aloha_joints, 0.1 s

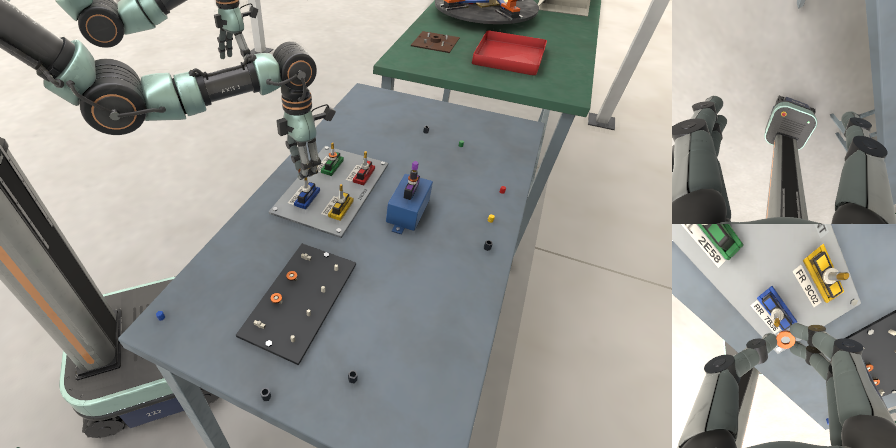R joints 27 -6 68 -7 -95 80, 563 -191 929, 0 -2 -100, 22 -98 2, 13, tips 0 -16 145, 12 15 146, -12 14 147. L joints 19 4 93 4 -111 109, 509 259 994, 0 0 -100, 31 -95 0, 126, tips 0 75 145, 12 -74 147, -12 -74 147. Torso joints 885. Base. Camera 382 -944 1512, 23 67 -70, 94 -33 0
[0.326, 0.062, 1.625, 0.062, -1.945, 1.894, 1.00, 0.000, 0.075, 0.145, 0.012, -0.074, 0.147, -0.012, -0.074, 0.147, 0.479, -0.108, 1.182, -0.118, -1.661, 1.391, 0.10, 0.000, -0.016, 0.145, 0.012, 0.015, 0.146, -0.012, 0.014, 0.147, 0.885, 0.000, 0.000, 0.000]

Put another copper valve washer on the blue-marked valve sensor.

[0.325, 0.061, 1.627, 0.062, -1.946, 1.894, 1.00, 0.000, 0.075, 0.145, 0.012, -0.074, 0.147, -0.012, -0.074, 0.147, 0.508, -0.133, 1.134, -0.138, -1.642, 1.356, 0.00, 0.000, -0.008, 0.142, 0.012, 0.009, 0.144, -0.012, 0.009, 0.145, 0.885, 0.000, 0.000, 0.000]
